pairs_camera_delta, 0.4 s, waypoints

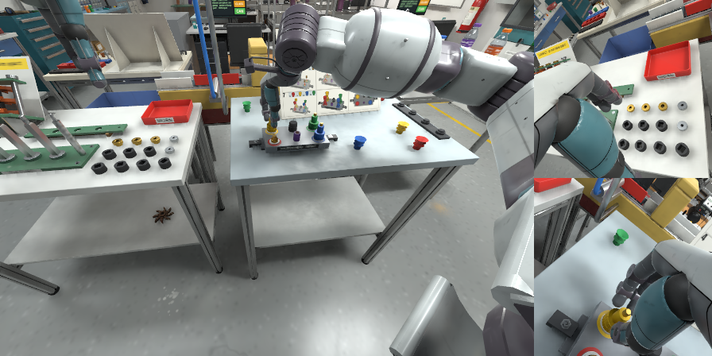R 16 -187 614, 2 71 71, -23 -69 69, 21, tips 20 38 153, 34 79 155, 9 78 154. L -333 -209 371, 0 71 71, 62 55 -55, 119, tips 22 14 152, 30 -130 154, 6 -130 154. Base. Camera 379, 0 -71 -71

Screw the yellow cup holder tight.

R: position x=+1 y=-1 z=+0 rotation rx=-0.5 ry=-29.8 rz=-29.0 grip=+2 thumb thumb_x=+1 thumb_y=-1 thumb_z=+0 index index_x=+0 index_y=+1 index_z=+0 middle middle_x=+0 middle_y=+1 middle_z=+1 | L: position x=+1 y=+0 z=+0 rotation rx=+0.0 ry=+0.0 rz=+0.1 | base forward=+0 left=+0 turn_left=+0.0
